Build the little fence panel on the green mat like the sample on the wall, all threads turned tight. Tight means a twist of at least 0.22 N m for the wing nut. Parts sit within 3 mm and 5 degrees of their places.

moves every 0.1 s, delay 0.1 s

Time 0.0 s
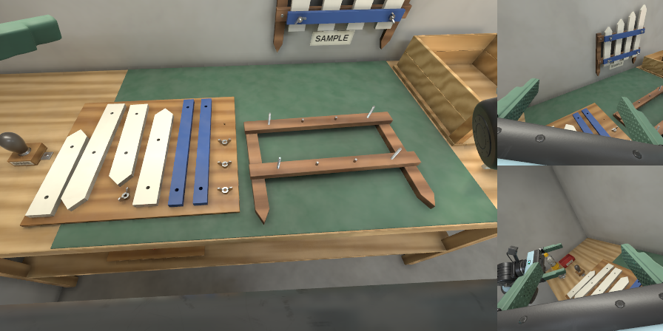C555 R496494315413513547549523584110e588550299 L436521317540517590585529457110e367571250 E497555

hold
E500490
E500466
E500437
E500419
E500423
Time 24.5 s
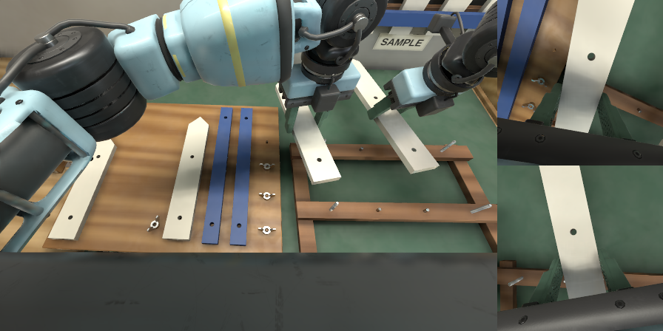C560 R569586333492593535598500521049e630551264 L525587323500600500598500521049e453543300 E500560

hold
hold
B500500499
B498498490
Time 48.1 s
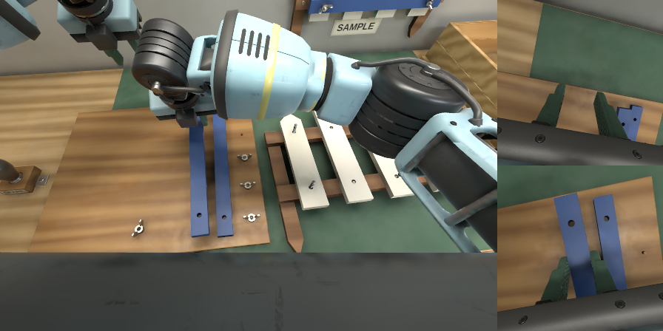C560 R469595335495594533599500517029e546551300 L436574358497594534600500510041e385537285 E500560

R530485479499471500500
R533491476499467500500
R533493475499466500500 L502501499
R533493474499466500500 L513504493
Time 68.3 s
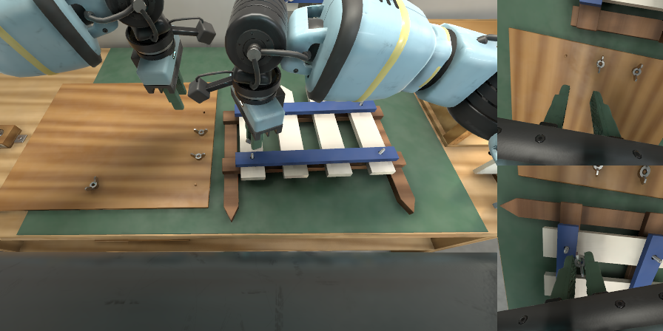C560 R503590318500600500460499592014e576544301 L463588340502600510499510400030e396540292 E500560

R545496524500484500500 L517530488492500502500e517511507
R545496524500484500500 L506528495
R546496523500484500500 L501517499
R546496523500484500500
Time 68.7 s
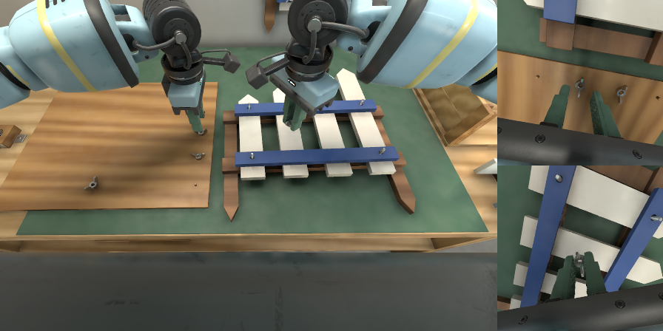C560 R523588328500600501440499580014e591543297 L469600335499600500499500400030e404544296 E500560

R546496524500484500500 L500500501
R545496524500484500500
R545496524500484500500
R545497524501484500500
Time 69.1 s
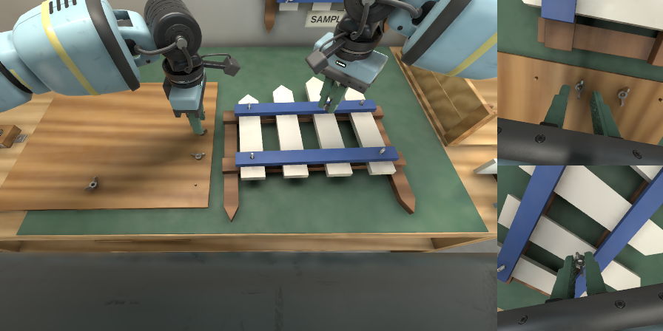C560 R543587338499600500423499564014e602542292 L469600335500600500499500400030e404545295 E500560

R545497524501484500500
R544496523500485500500
R537496519500487500500
R527498514500490499500
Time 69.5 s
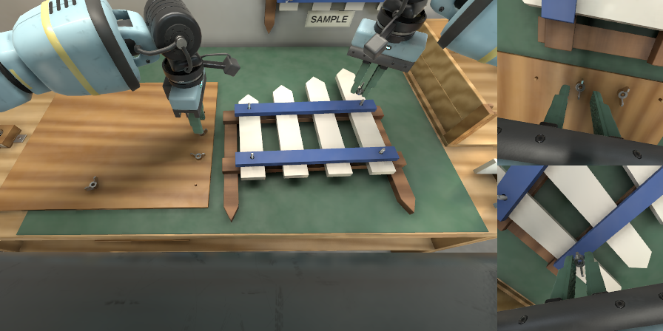C560 R562585348499600500411499545014e608541288 L469600335500600500499500400030e404545295 E500560

R515499507501494499500
hold
R500500500500500500500
hold
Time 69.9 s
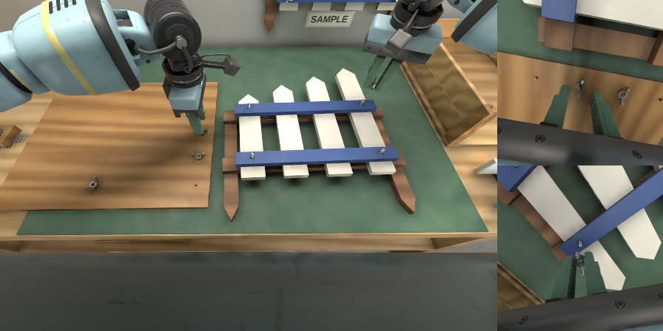C560 R567585351500600501408499538014e610540287 L469600336500600500499500400030e404545295 E500560

hold
L499509500500499500500
R500500500 L499517500500497500500
L499519500
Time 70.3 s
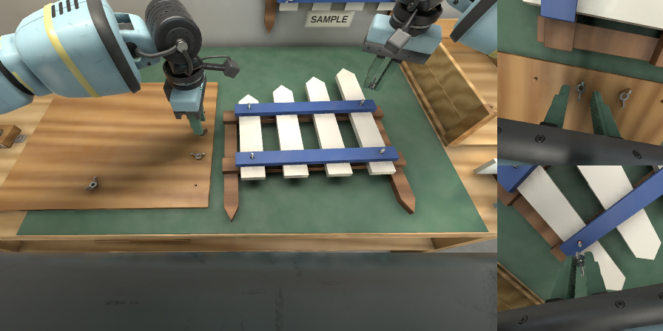C560 R567585351500600501408499538014e610540287 L469603336500600500500500400030e404546295 E500560

L500516500
L500509500
hold
hold
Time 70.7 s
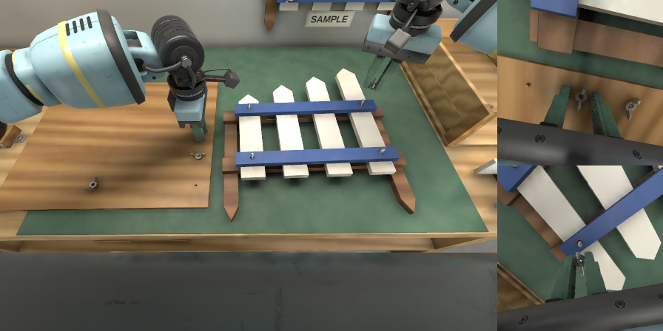C560 R567585351500600501408499538014e610540287 L469608336500600500501500400030e404549295 E500560

L500500499500500500470
hold
hold
hold
hold
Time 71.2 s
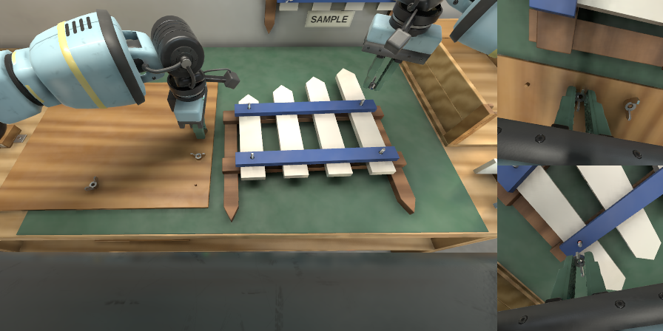C560 R567585351500600501408499538014e610540287 L469608335500600500501500400014e404549295 E500560

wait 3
R500507500 L500486500
R500513501e500502500 L500471501500498500500
R501510500 L504463502500491500500
R500503500 L508465502500481500500
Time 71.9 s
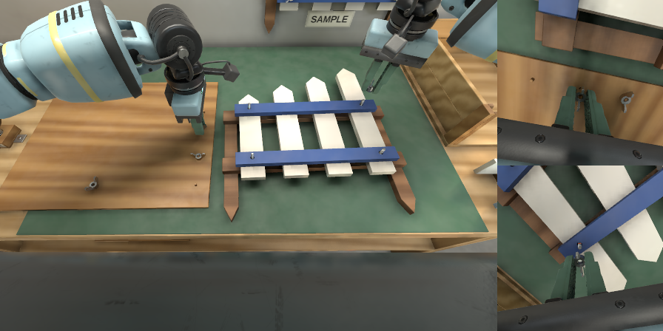C560 R567588351500600501408499538014e610541287 L469602336500600500503500400014e404546295 E500560

L513476504500468500500
L517489505500457500500
L519495506500453500500
L519495506500452500500
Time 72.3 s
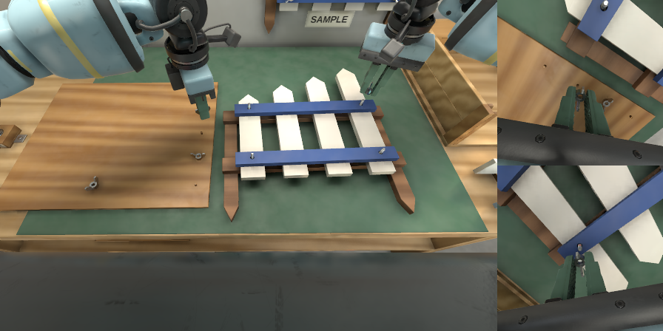C560 R567588351500600501408499538014e610541287 L474592337500600500545500411014e408542297 E500560

L519495505500452501500
L519495505500452501500e520495505
L519495506501452500500e518495504
L519495506501451500500e519496504
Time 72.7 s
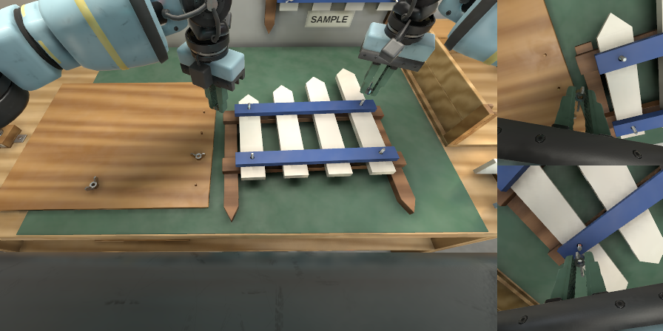C560 R567589351500600501408499538014e610541287 L482590339500600499592500461014e417541300 E500560

L519496505500451500500e520497504
L519495505500452500500
L519495506500452500500
L519495506500452500500
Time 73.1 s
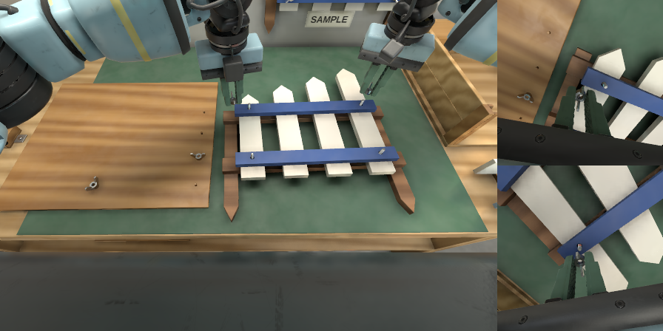C560 R567589351500600501408499538014e610541287 L490588342501600500595499532014e425539301 E500560

L519496505501452500500
L518498505501455501500
L513504504500468500500
L507510502500483500500
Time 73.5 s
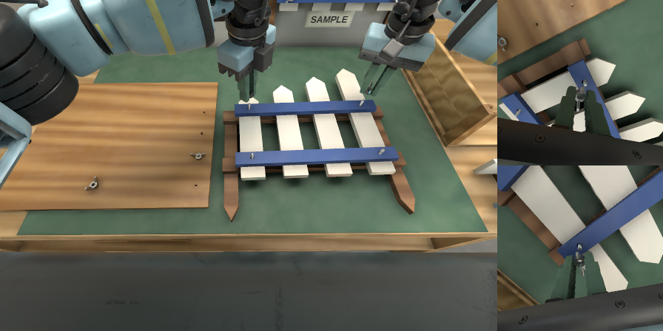C560 R567589351500600501408499538014e610541287 L498586344501600501552499585014e434539302 E500560

L502509501500493500500
hold
hold
hold
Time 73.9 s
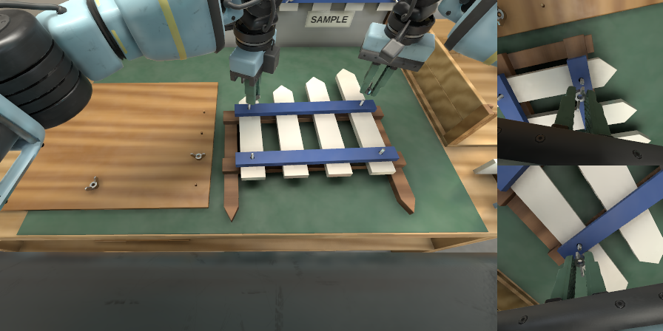C560 R567589351500600501408499538014e610541287 L500589345501600501538499592014e436540302 E500560

R499505498 L496505502500501500500
R498510495501501500500 L493509504500502501500
R498510496 L494509503
R499505499 L498506501
R500504500 L499505500
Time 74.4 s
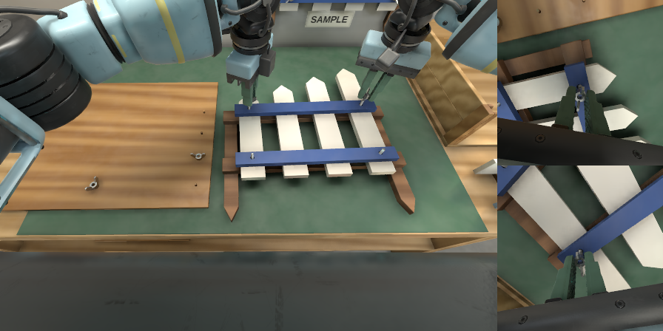C560 R567592350500600502408499539014e611542286 L498591346500600501540499592014e435541302 E500560

R500505500 L500505500
R500506500 L500506500
R500507500 L500507500
R500509500 L500507500
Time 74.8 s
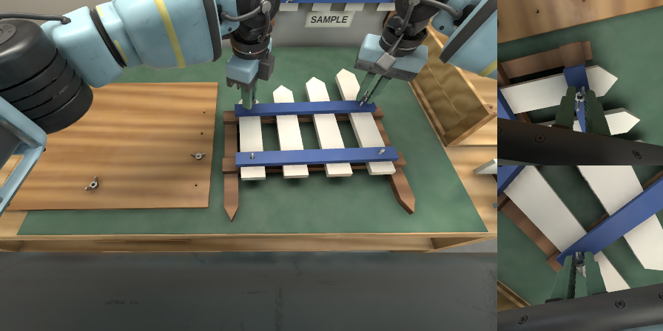C560 R567593350499600502408499539014e611543286 L498594346500600501540499592014e435542302 E500560

R500511500 L500506501
L500504500500500500500
hold
hold
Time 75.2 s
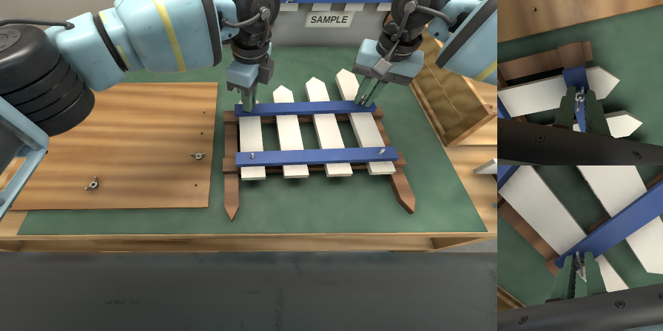C560 R566595350500600502408499539014e611544286 L498596346500600501540499592014e435544302 E500560

R501502500500508500500 L500502500500508500500
R501501500500519500500 L500501500500519500500
R501501500499534501500 L500501500500535501500
R501501500500547501500 L500501500500549501500
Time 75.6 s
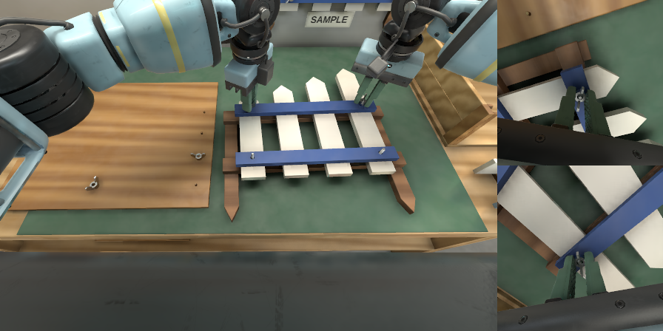C560 R566595350500600502414499550014e611544286 L498596346500600501551499586014e435543302 E500560

R500501501500553500500 L500501500500555500500
R500501501500555500500 L500501500499557500500
R500501501500555500500 L500501500499557501500
R500500501500554500500 L500501500500557500500
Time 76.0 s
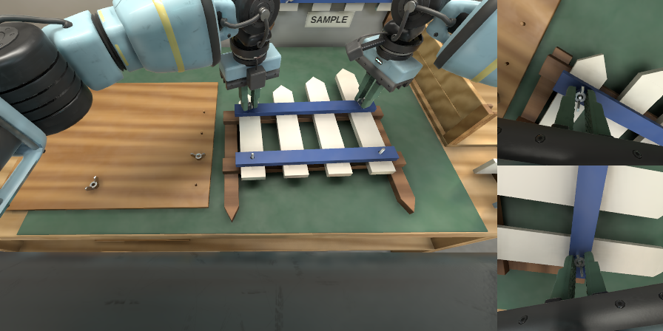C560 R566595350499600502470498595014e611546286 L498596346500600501596499527014e435543302 E500560

R500500501500554501500e500499500 L500500500500556500500
R500500501500554501500 L500500500500556500500
R500500501500554500500 L500500500500556500500
R500500500500554500500 L500500500500557501500
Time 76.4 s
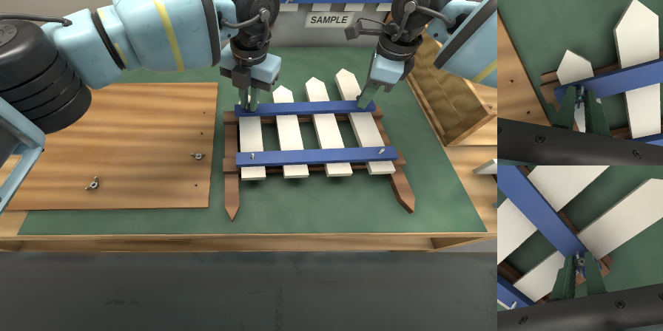C560 R566596350499600501548499588014e611546286 L498596346500600501585500447014e435542302 E500560

R501500500500554500500 L500500500500557501500
R501500500500555500500 L500500500500557500500
R501500500500555500500 L500500500499556500500
R501500500500554500500 L500500500499556501500
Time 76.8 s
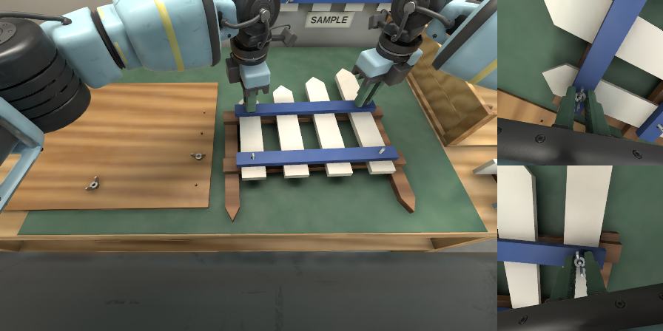C560 R566596350499600502596500527014e610547286 L498596346500600502517502401014e435542302 E500560

R501500501500554500500e500499500 L500500500500557501500
R501500500500555500500 L499500500500557500500
R501500500500555500500 L499500500500557500500
R501500500500554501500 L499500500500557501500
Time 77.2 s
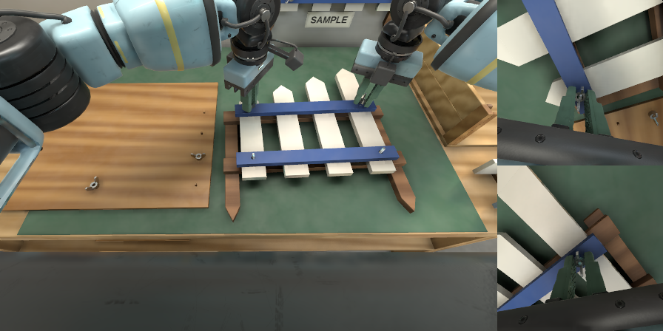C560 R566596350499600502586501449014e610548286 L498596346500600501438501421014e435541302 E500560

R501500500500554501500 L499500500500557501500
R501500500500555500500 L499500500500556501500
R501500500499555500500 L499500500499556501500
R501500500499554500500 L499500500499557501500
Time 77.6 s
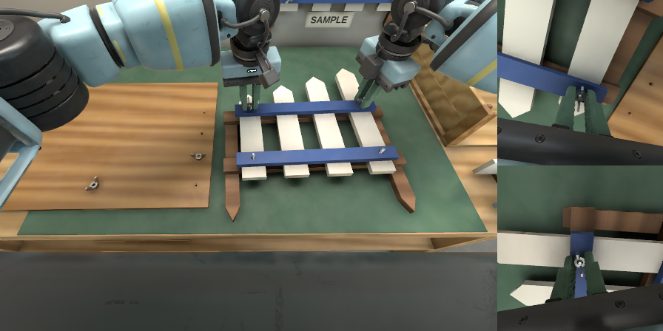C560 R566596350499600502524502403014e610550286 L498596346501600502400501493014e435541302 E500560

R501500500500554500500e500501500 L499500500500557501500
R501500499500551500500 L499500500500553501500
R501500499500532500500 L499500500500533501500
R501500500500512500500
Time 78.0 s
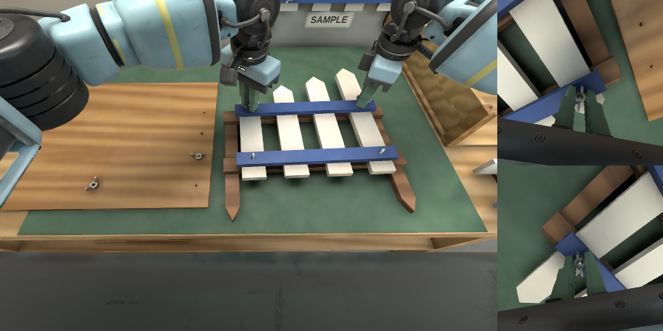C560 R566596350499600502448501414014e610550286 L499596346500600501427499568014e435541302 E500560

L499500500500502500500
hold
hold
R501500500500496500525 L499500500500496501525
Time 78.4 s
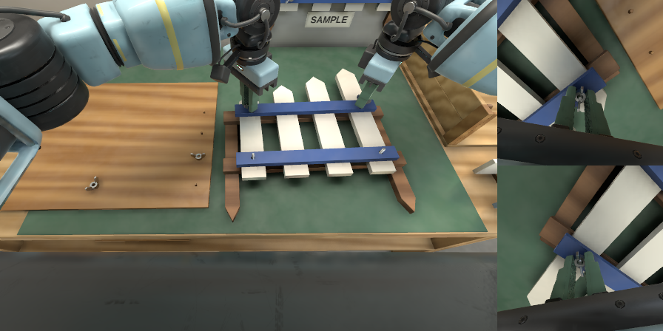C560 R566596350499600502439501421014e610551286 L498596346500600501435499576014e435541302 E500560

R501500500500489500500 L500500500500489500500
R500500500500471500500 L501500500500471500500
R500500500500454499500 L500500500500454500500
R500500500500446499500 L500500500500445500500
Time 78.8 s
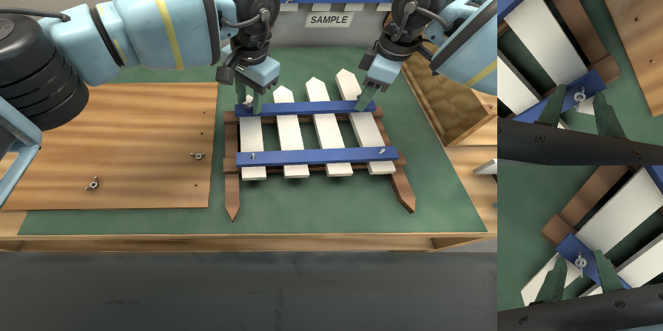C560 R566596350499600502456501410039e610551286 L498596346500600501421499561039e435541302 E500560

R499500500500444500500 L500500500501444500500
R499500500500444500500 L500500500501444500500
R500500500500444499500 L500500500500444500500
R501500500500444499500e502494499 L500500500500444499500
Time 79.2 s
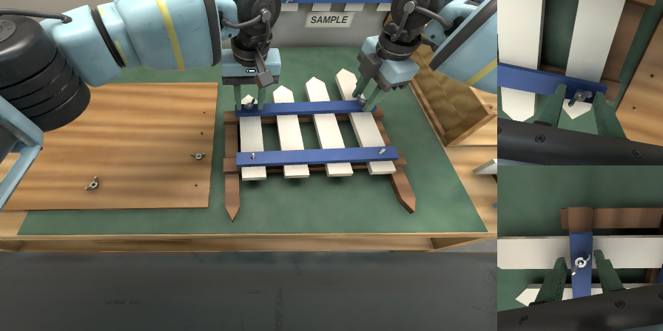C560 R566596350499600501535502406039e610550286 L498596346500600502401500484039e435541302 E500560

R500500500500444500500 L501501500500444499500
R500500500500444500500 L500501500500444500500
R500500500500444500500 L500500500500444500500
R500500500500444500500 L500500500501444500500
